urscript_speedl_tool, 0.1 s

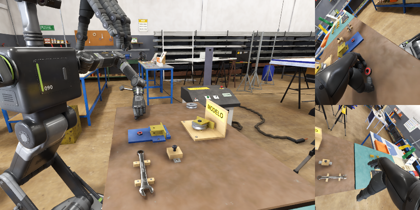R -116 -10 374, 0 100 0, 94 0 -34, 96, tips 15 -12 123, 21 106 124, 4 106 125, -13 107 122, -28 104 102. L -129 396 934, 0 100 0, -9 0 100, 23, tips 16 -20 106, 17 -73 108, 6 -43 74, -10 -40 66, -21 -39 59. Base. Camera 394, 0 32 95, 100 1 0

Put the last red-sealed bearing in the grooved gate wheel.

speedl(in_tool([0.000, 0.000, 0.000, 0.00, 0.00, 0.00]), a=5) # right
rq_move(0) # right
set_thumb([0.000, 0.000, 0.000]) # right
set_index([0.000, 0.000, 0.000]) # right
set_middle([0.000, 0.000, 0.000]) # right
set_ring([0.000, 0.000, 0.000]) # right
set_little([0.000, 0.000, 0.000]) # right
speedl(in_tool([0.000, 0.000, 0.000, 0.00, 0.00, 0.00]), a=5) # left
rq_move(208) # left
set_thumb([0.011, -0.050, 0.000]) # left
set_index([0.010, 0.049, 0.001]) # left
set_middle([0.000, 0.000, 0.000]) # left
set_ring([0.000, 0.000, 0.000]) # left
set_little([0.000, 0.000, 0.000]) # left
set_base([0.000, 0.000, 0.00])
